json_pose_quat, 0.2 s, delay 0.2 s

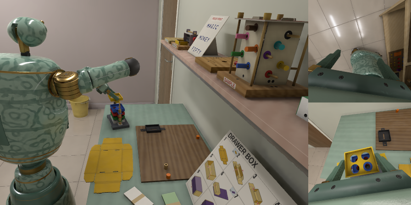R 460 -219 991, 51 -49 -70, -70 -71 -1, 88. L 371 179 725, 0 0 -100, 0 -100 0, 110. Base. Camera -586 -897 1482, 85 34 -40, 38 -92 4
{"right": {"position": [0.460, -0.219, 0.991], "rotation": [0.143, 0.854, -0.351, 0.357], "gripper": 0.088}, "left": {"position": [0.371, 0.179, 0.725], "rotation": [0.000, 1.000, 0.000, 0.000], "gripper": 0.110}, "base": [0.000, 0.000, 0.000]}

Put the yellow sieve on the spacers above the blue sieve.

{"right": {"position": [0.467, -0.227, 0.982], "rotation": [0.144, 0.853, -0.354, 0.356], "gripper": 0.087}}
